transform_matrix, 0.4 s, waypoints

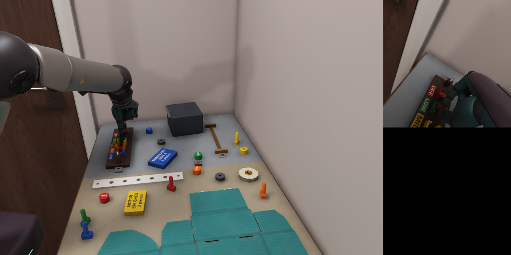R 220 517 50, -6 -1 -100, -26 96 1, 1, tips 15 36 124, 16 59 125, 7 45 65, -10 42 57, -22 41 53. Base. Camera 605 -289 483, -16 88 -45, 99 17 -3
matrix: -0.963 -0.264 -0.062 0.220 -0.264 0.965 -0.011 0.517 0.063 0.006 -0.998 0.050; gripper: 0.001; thumb: 0.015 0.036 0.124; index: 0.016 0.059 0.125; middle: 0.007 0.045 0.065; ring: -0.010 0.042 0.057; little: -0.022 0.041 0.053
base: 0.000 0.000 0.000

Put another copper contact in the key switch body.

matrix: -0.962 -0.264 -0.069 0.219 -0.263 0.965 -0.016 0.517 0.071 0.002 -0.997 0.043; gripper: 0.000; thumb: 0.016 0.043 0.123; index: 0.017 0.053 0.123; middle: 0.007 0.044 0.065
